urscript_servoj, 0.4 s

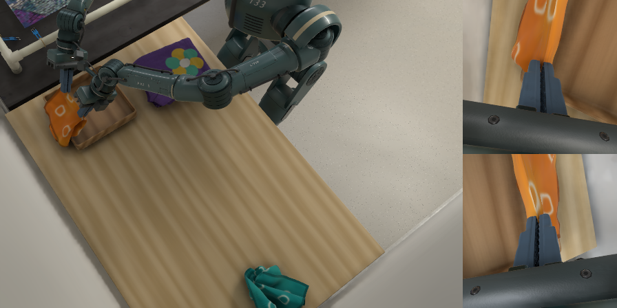R joints 74 43 -78 79 -98 48 -64, 648 -190 905, 52 40 -76, 83 -1 56, 2. L joints 90 -4 -104 54 72 -52 -25, 648 -88 901, 54 -20 -82, -83 0 -55, 3. Torso joints 360. Base. Camera 789 751 2298, -28 -30 -91, -80 60 4
servoj([1.2897, 0.7518, -1.3569, 1.3702, -1.7175, 0.8366, -1.1110]) # right
rq_move(250) # right
servoj([1.5651, -0.0666, -1.8186, 0.9403, 1.2594, -0.9066, -0.4403]) # left
rq_move(249) # left
set_torso([0.360])
set_base([0.000, 0.000, 0.0000])

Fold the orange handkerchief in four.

servoj([1.2702, 0.7925, -1.3883, 1.4473, -1.7150, 0.8558, -1.0467]) # right
rq_move(245) # right
servoj([1.5603, -0.0334, -1.8478, 1.0368, 1.2853, -0.9258, -0.3837]) # left
rq_move(254) # left
set_torso([0.363])
